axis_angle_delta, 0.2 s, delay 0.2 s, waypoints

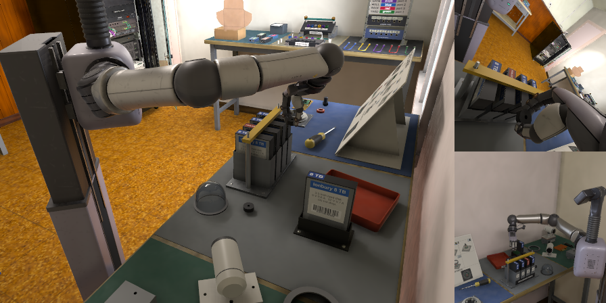R 522 -184 190, 0 0 -100, -22 97 0, 21, tips 13 19 104, 20 53 106, 5 53 105, -8 36 47. Base. Camera 218 -936 554, 15 85 -50, 98 -19 -3

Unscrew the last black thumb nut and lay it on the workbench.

position: -3.9 -9.5 -7.3; rotation: -0.02 0.02 -1.00 19.5; gripper: 0.5; thumb: 0.1 0.9 -0.2; index: -0.1 -0.7 -0.2; middle: 0.0 -0.3 -0.2; ring: 0.0 -0.1 0.1
base: 0.0 0.0 0.0
